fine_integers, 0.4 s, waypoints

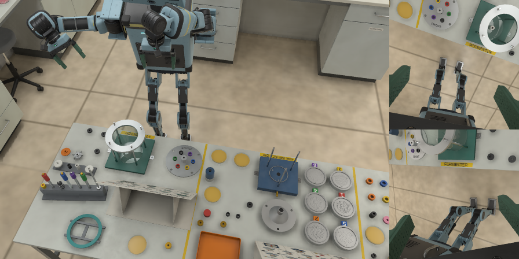R 363 -372 460, 18 50 -85, 17 -86 -48, 110. L 508 76 599, 0 0 -100, 0 -100 0, 110. Base. Camera 1509 302 1539, -59 -4 -81, -8 100 0
36328,-37245,46004,-26035,-1625,-2938,11000,50818,7557,59912,31388,42,-11,11000,0,0,0

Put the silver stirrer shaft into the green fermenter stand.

36878,-31031,43836,-26417,-6105,-2262,11000,50740,7549,60123,31377,40,36,11000,1,1,1
